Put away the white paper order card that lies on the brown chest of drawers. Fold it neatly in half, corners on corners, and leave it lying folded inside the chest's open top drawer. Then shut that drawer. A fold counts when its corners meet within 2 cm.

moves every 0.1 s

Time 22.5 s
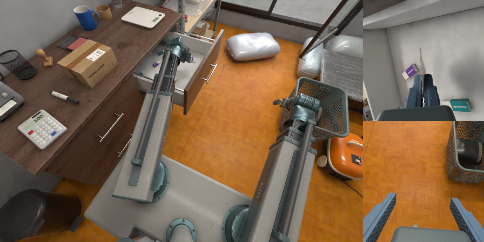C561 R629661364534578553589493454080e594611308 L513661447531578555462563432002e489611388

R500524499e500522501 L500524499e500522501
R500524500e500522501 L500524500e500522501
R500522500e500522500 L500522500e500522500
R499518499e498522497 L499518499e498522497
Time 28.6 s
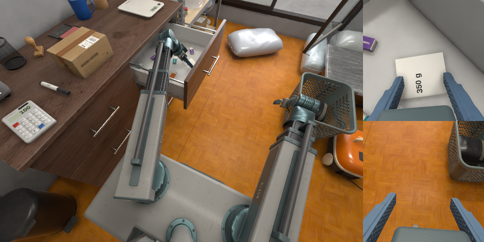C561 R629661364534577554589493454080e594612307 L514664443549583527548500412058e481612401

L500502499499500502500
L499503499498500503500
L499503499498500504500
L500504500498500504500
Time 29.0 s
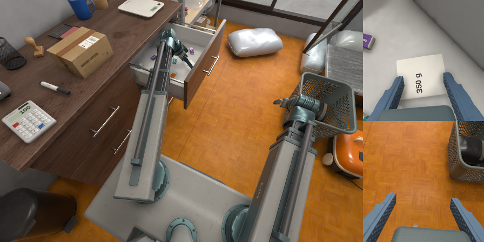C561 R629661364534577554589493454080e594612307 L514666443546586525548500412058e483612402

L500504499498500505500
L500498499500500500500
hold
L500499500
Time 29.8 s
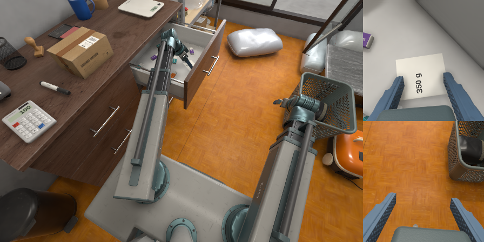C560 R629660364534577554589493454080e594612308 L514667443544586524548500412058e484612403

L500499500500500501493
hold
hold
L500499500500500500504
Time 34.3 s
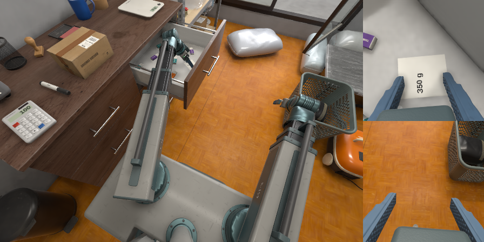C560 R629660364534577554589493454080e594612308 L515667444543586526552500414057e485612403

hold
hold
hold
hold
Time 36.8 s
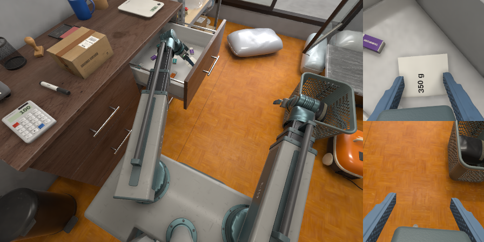C561 R629661364534577554589493454080e594612307 L516664446548582531555500417057e483612401

hold
hold
hold
L500499499499500500500
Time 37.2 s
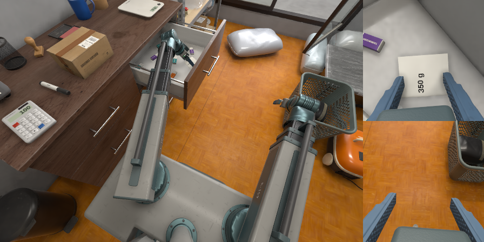C561 R629661364534577554589493454080e594612307 L516665446546583531556500417057e484612401

L500500499499500501500
L500501499499500502500
L500503499498500503500
L500504499497501504500
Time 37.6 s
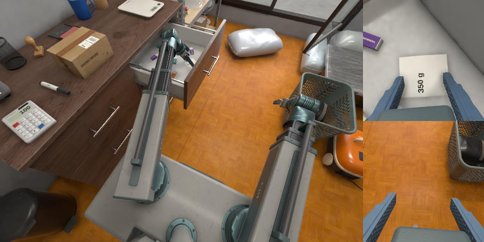C561 R629661364534577554589493454080e594612307 L516666446544585529556500417057e485612403

L500503499498501504500
L500503499498500504500
L500498500500500499500
hold
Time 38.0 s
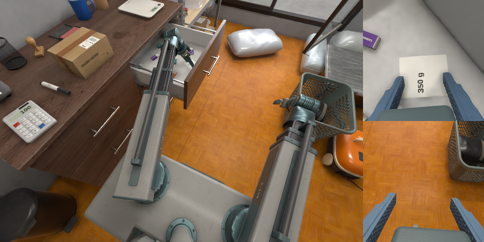C560 R629660364534577554589493454080e594612308 L516667446542587527555499417057e486612404

hold
L500499499
hold
hold
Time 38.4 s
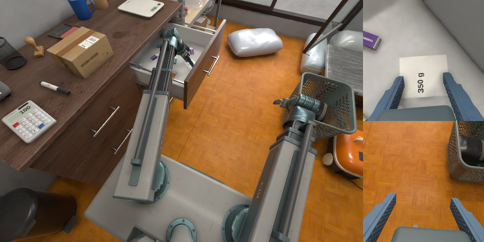C560 R629661364534577554589493454080e594612308 L516667446543586527555499417057e486612404

L500499499500500501500
L500500499500500501490
L500500499500500501500
hold
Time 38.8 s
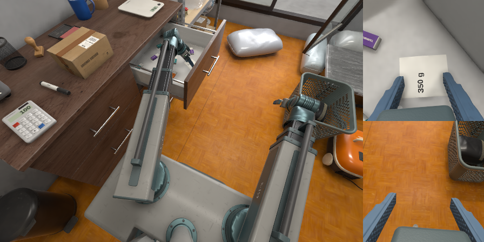C560 R629660364534577554589493454080e594612308 L516667446542587527555500417057e486612404

hold
L499500500501500501497
hold
L499500501
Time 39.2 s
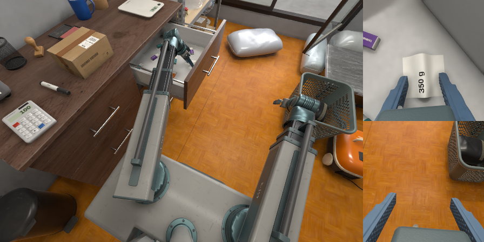C560 R629660364534577554589493454080e594612308 L516667445542587528555500417045e486612403

hold
hold
L499498501501500499500
L500495501502500498500
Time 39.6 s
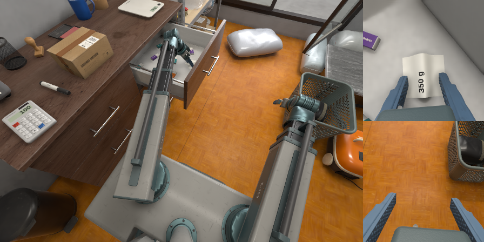C560 R629661364534577554589493454080e594612308 L516667445542586528555500417045e486612403

L502492502504500495500
L505488503506500493503
L508485505507500492500
L509484505506500491500
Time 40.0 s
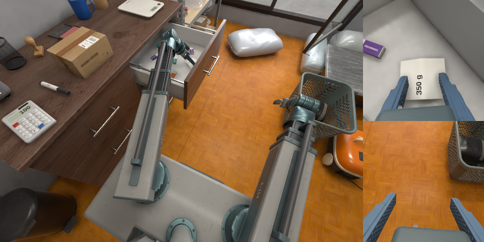C561 R629661364534577554589493454080e594612307 L518663447550580534555501417048e484612401

L505488503504500494500
hold
hold
hold
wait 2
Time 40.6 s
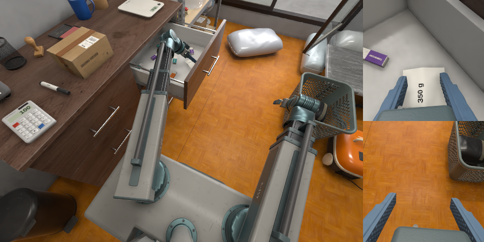C561 R629661364534577554589493454080e594612307 L519660448554576536555501417048e483612400

R500497499 L500496499
R500491499e500493500 L500491499e500493500
R500484499e500485500 L500483499e500485500
R500477499e499480499 L500476499e499480500
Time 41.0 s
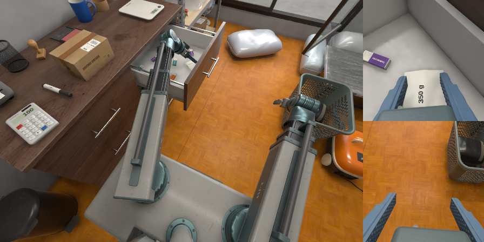C561 R629661363534577554589493454080e594614307 L519660448554576536555500417048e483614400

R500471500e498478498 L500471500e498478499
R499469500e497478496 L500469500500500500500e497478498
R499471499e498478498 L500471499e498478498
R500473499e500478499 L500473499e499478499
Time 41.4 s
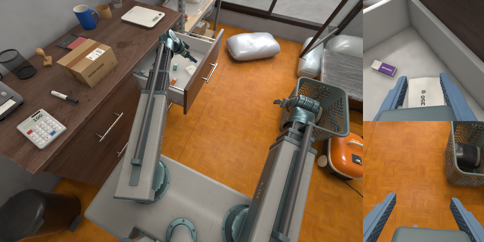C561 R629660364535575556588493454080e593614307 L519659448556574537555500417048e482614400

R500473499e500478500 L500473499e499478500
R500473499e500478500 L500473499e499478500
R500475499e500478500 L499474499e500478500
R500479500e502478503 L499479500e502478502
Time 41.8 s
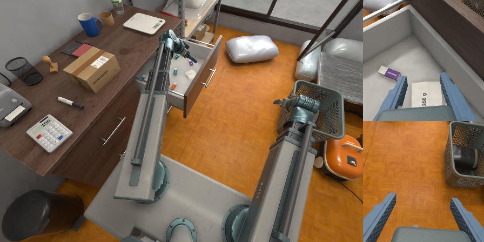C561 R629660363535576555588493454080e593612307 L519659448555575537555500417048e482612400

R500487500e502486503 L500487500e502486502
hold
hold
hold
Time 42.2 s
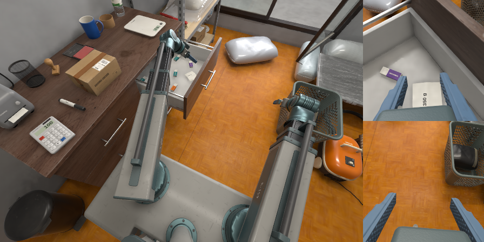C561 R629661364534577554589493454080e594612308 L519660448554576536555500417048e483612400

hold
L501494497503499498460
L502488496507497497460
L503482494511495495460
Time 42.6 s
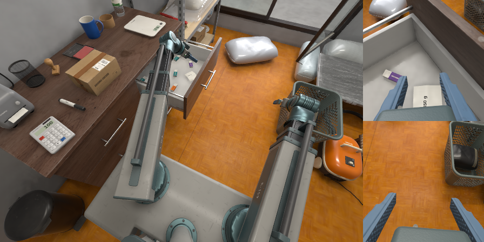C561 R629661364534577554589493454080e594612308 L520657447556571543558504418040e482612397

L504476493514493494500
L505473493515492493468
L507472492515492494500
L512474490514491496500
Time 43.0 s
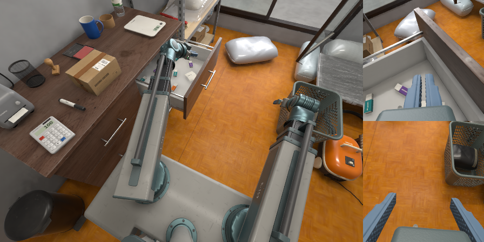C561 R629661364534577554589493454080e594612308 L523647444555555563568515428005e484612382

L517478487513488498500
L523484486510486502500
L528489485508486504500
L529492486506487505500
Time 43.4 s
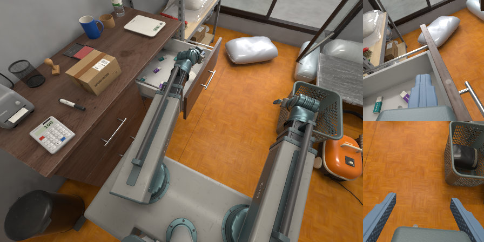C561 R629661364534577554589493454080e594612308 L531642439541547578579525444000e498612366

L528495486504488505500
L527497486503488506500
L529500485501486507500
L529504486499485507500
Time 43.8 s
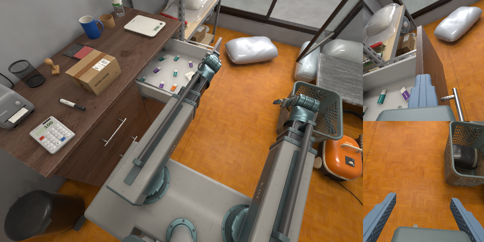C561 R629661364534577554589493454080e594612308 L544642433521547586585535460000e518612357

L525509488496486507500
L517515491492487507500
L506522497487490506500
L498526501484493505500
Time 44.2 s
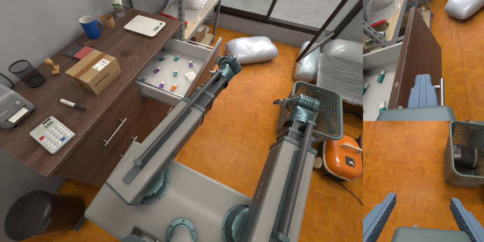C560 R629661364534577554589493454080e594612308 L551650430498560580587540472000e536612358

L494527502483494504500
L495524501484495503500
L496518501487496502500
L496512500491497502500
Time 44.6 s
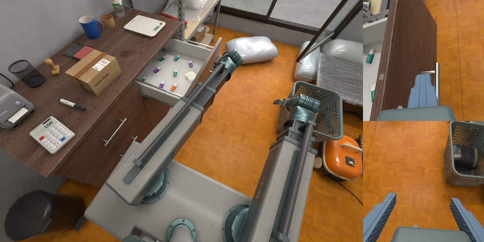C561 R629661364534577554589493454080e594612308 L550659430491574567587538470000e541612368

L497505499495499501500
hold
hold
L500498500
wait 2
L496499501500499500500
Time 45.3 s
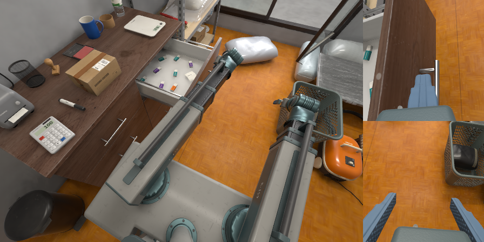C561 R629661364534577554589493454080e594612308 L549661430490577564587538469000e541612370

L491499503500499501500
L488499505500499501500
L486499506500499501500
L486499506500499501500
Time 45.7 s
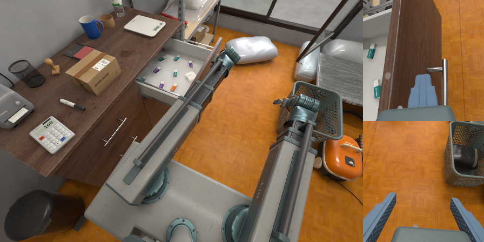C561 R629661364534577554589493454080e594612308 L545661432488577563587539470000e538612372

L486499506500499501500
L484499507500499501500
L480499509500499502500
L474499512499498502500
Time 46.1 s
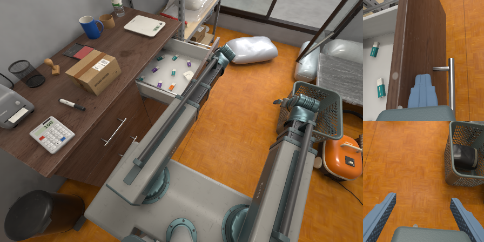C560 R629661364534577554589493454080e594612308 L539661436486577562587540471000e534612376

R499498499 L467499515499497503500
L459499519499497504500
L454499522499497504500
L451499523499496504500
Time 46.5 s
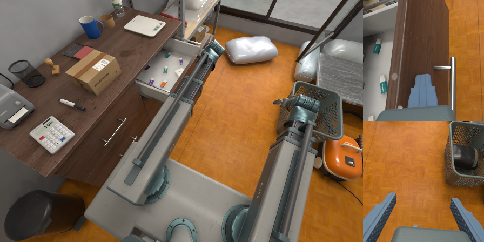C560 R629661364534577554589493454080e593612307 L526661442481577561586543473000e524612383

L451499523498496504500
L451498522498497504500
L452498522499497504500
L452497522499496504500
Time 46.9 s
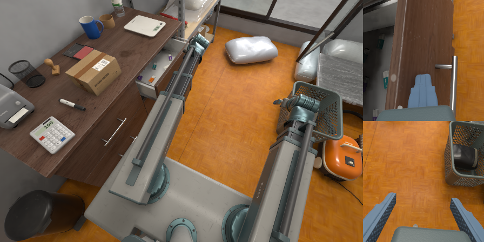C561 R629661363534577554589493454080e594612307 L503661453473578557585547476000e511612394

L453497521499496505500
L457497519499497504500
L463497516500497503500
L471497513500498503500
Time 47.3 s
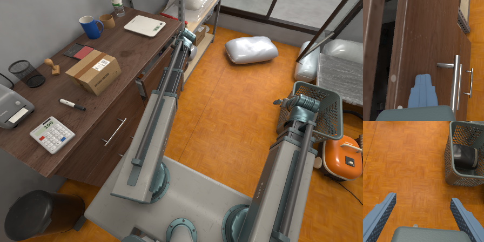C561 R629661363534577554589493454080e594612307 L485661462467577554584550479000e500612404

L478497509500498503500
L485497506500499502500
L490498504
L495498502
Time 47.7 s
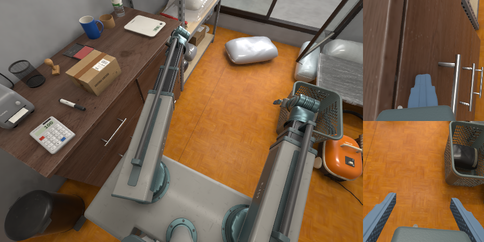C561 R629661363534577554589493454080e594612307 L478661466464577553583552480000e495612408

L499498500
hold
hold
hold
hold
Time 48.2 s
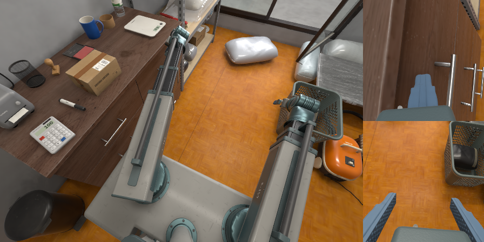C561 R629661363534577554589493454080e594612307 L478661466464577553583552480000e495612408

L510498494501500500500
L522497489502501499500
L534496482503502499500
L541495479504502499540
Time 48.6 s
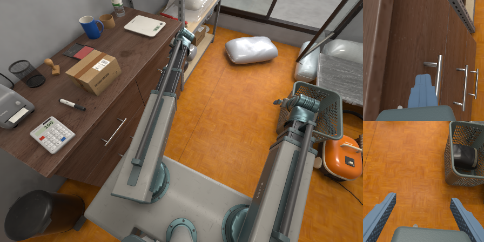C561 R629661363534577554589493454080e594612307 L486660461466576556583552480000e502612402

L537496481504502499540
L526497486503502499540
L513498493501501499540
L504499498501500499540
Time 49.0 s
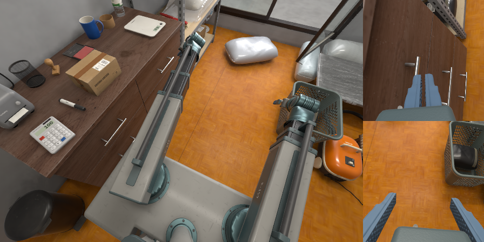C561 R629661364534577554589493454080e594612307 L498659455468574559583552480012e510612395

L500499499500500500540
L499499499500500500540
L500499499500500500539
hold
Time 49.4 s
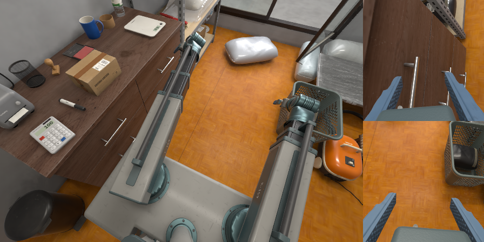C561 R629661363534577554589493454080e594612307 L498659455468574559584551480069e510612395

hold
hold
hold
hold
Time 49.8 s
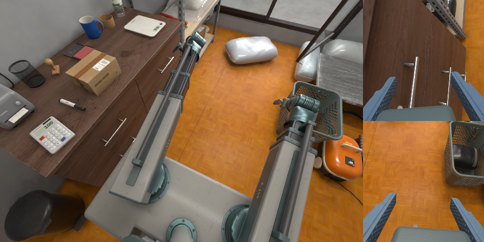C561 R629661363534577554589493454080e594612307 L498659455468574559583551480079e510612395

hold
hold
hold
hold
